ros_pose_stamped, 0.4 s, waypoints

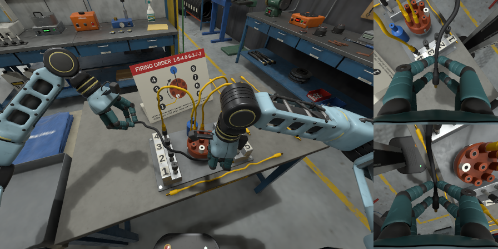R 341 -91 187, 1 4 -100, 100 -7 1, 4, tips 18 -11 129, 19 9 129, -19 12 130, -19 -13 130. L 449 190 236, -14 -53 -83, -97 26 0, 4, tips 19 11 129, 19 -9 129, -19 -12 130, -19 13 130. Base. Head 0 49. Camera 130 1 591, 66 0 -75, 0 -100 0
right_pose: {position: {x: 0.3410, y: -0.0907, z: 0.1874}, orientation: {x: -0.733, y: -0.680, z: -0.018, w: 0.009}}
right_gripper: {position: 0.0036}
right_thumb: {thumb_x: 0.0180, thumb_y: -0.0107, thumb_z: 0.1293}
right_index: {index_x: 0.0186, index_y: 0.0091, index_z: 0.1288}
right_middle: {middle_x: -0.0186, middle_y: 0.0121, middle_z: 0.1300}
right_ring: {ring_x: -0.0186, ring_y: -0.0126, ring_z: 0.1301}
left_pose: {position: {x: 0.4486, y: 0.1899, z: 0.2360}, orientation: {x: 0.581, y: -0.761, z: 0.176, w: 0.228}}
left_gripper: {position: 0.0036}
left_thumb: {thumb_x: 0.0189, thumb_y: 0.0106, thumb_z: 0.1295}
left_index: {index_x: 0.0186, index_y: -0.0091, index_z: 0.1293}
left_middle: {middle_x: -0.0186, middle_y: -0.0119, middle_z: 0.1301}
left_ring: {ring_x: -0.0186, ring_y: 0.0129, ring_z: 0.1300}
base: {forward: 0.0000, left: 0.0000, turn_left: 0.000}
head: {pan: -0.002, tilt: 0.851}

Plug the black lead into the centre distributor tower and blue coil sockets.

right_pose: {position: {x: 0.3968, y: -0.0241, z: 0.2375}, orientation: {x: -0.758, y: -0.597, z: -0.208, w: 0.162}}
right_gripper: {position: 0.0000}
right_thumb: {thumb_x: 0.0182, thumb_y: 0.0098, thumb_z: 0.1182}
right_index: {index_x: 0.0186, index_y: -0.0209, index_z: 0.1088}
right_middle: {middle_x: -0.0186, middle_y: -0.0213, middle_z: 0.1083}
right_ring: {ring_x: -0.0186, ring_y: 0.0216, ring_z: 0.1084}
left_pose: {position: {x: 0.5274, y: 0.1729, z: 0.2722}, orientation: {x: 0.544, y: -0.746, z: 0.225, w: 0.310}}
left_gripper: {position: 0.0000}
left_thumb: {thumb_x: 0.0188, thumb_y: -0.0103, thumb_z: 0.1176}
left_index: {index_x: 0.0186, index_y: 0.0220, index_z: 0.1091}
left_middle: {middle_x: -0.0186, middle_y: 0.0219, middle_z: 0.1081}
left_ring: {ring_x: -0.0186, ring_y: -0.0211, ring_z: 0.1080}
